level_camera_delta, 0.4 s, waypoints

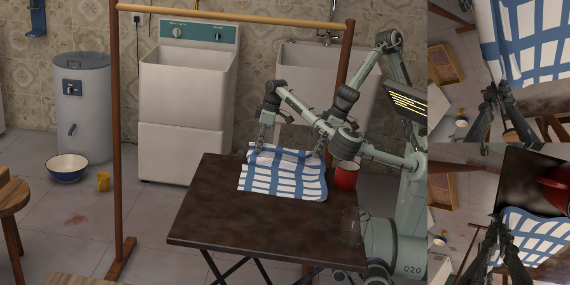R 419 822 1735, -30 95 5, -16 0 -99, 4. L 212 828 1769, -15 99 6, -17 3 -98, 4. Camera 1664, 2 42 91, 100 -6 0

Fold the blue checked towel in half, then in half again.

R500508506500500500502 L501508507498500499502
